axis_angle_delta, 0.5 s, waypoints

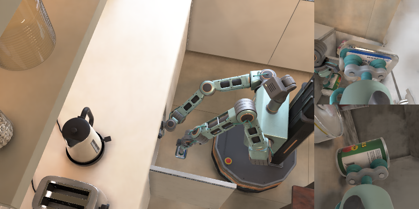R 775 130 482, 97 23 0, 0 0 100, 40. L 491 269 591, 20 1 -98, -1 100 1, 0. Camera 469 954 2368, 11 -46 -88, -97 -23 0

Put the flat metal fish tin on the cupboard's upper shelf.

right position: -9.9 -1.4 1.7; rotation: -0.15 0.98 -0.14 4.7
left position: 0.7 -0.1 0.0; rotation: 0.28 -0.95 0.11 17.5
